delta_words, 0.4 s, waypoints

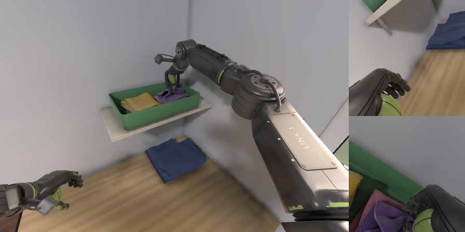R -18 251 636, -2 100 3, -42 -4 91, 6, tips 6 38 123, 21 57 126, 4 61 127, -13 58 123, -27 53 109. L -339 462 242, 1 99 10, -4 10 -99, 50, tips 15 -14 125, 21 -80 126, 4 -79 125, -13 -80 122, -28 -82 109. Base. Head -18 32. Camera 1462, 0 53 85, 100 0 0

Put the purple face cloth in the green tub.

R left 2 away 3 tipaway 0 close 6t511517494i499492496m500493496r500499498l498506501 L right 1 up 1 open 1t500500500i499500499m500500500r500500500l500500500 B500500500 E500500
